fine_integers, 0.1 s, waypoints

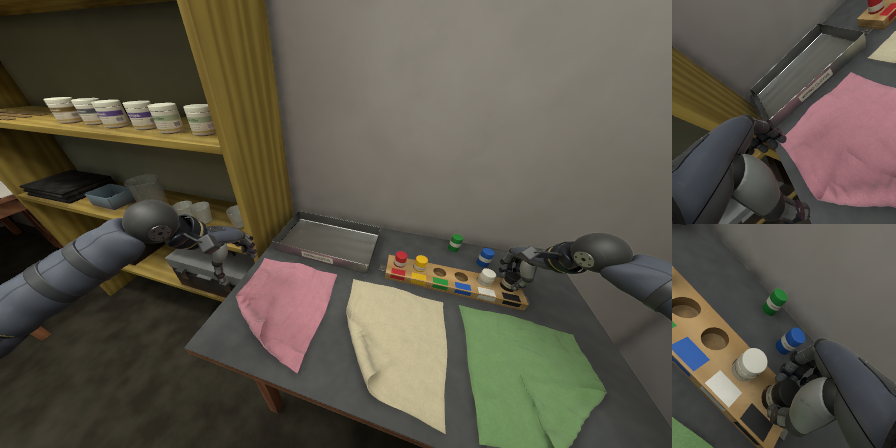R 579 -432 55, 0 0 -100, 100 2 0, 28, tips 15 24 124, 21 66 126, 4 68 125, -12 60 122, -27 62 109. L 511 283 123, 1 0 -100, -93 38 -1, 79, tips 15 1 125, 21 -94 126, 4 -94 125, -12 -95 122, -28 -95 107. Base. Camera 138 7 532, 81 6 -58, 8 -100 0
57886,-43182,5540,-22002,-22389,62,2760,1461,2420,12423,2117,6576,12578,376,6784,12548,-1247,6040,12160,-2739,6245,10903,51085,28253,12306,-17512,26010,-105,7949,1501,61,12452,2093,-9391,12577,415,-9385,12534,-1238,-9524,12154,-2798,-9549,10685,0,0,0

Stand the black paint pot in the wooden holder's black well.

57850,-43186,4899,-22006,-22400,69,1246,1473,3438,12224,2080,6029,12426,422,6231,12407,-1251,6126,12164,-2729,6336,10906,51128,28189,12346,-17513,26012,-107,7925,1537,38,12436,2096,-9412,12574,411,-9406,12535,-1243,-9504,12156,-2798,-9551,10702,2,0,12
